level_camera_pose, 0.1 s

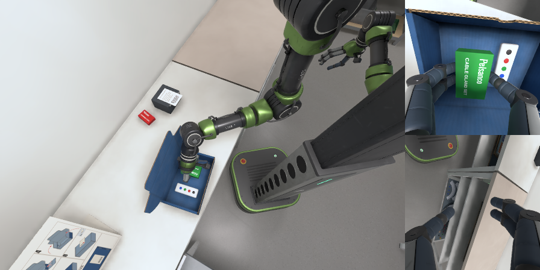R 591 730 720, -59 81 3, -81 -59 0, 60, tips 0 -39 145, 12 38 147, -12 38 147. L -82 819 213, 0 100 0, -31 0 -95, 46, tips 0 32 145, 12 -32 147, -12 -32 146. Base. Camera 903, -4 91 42, 100 4 0
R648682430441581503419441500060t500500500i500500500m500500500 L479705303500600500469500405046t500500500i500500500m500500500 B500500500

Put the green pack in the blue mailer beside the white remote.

R648682430441581503419441500061 L479711303500600500469500405031t500490498i500509498m500508498
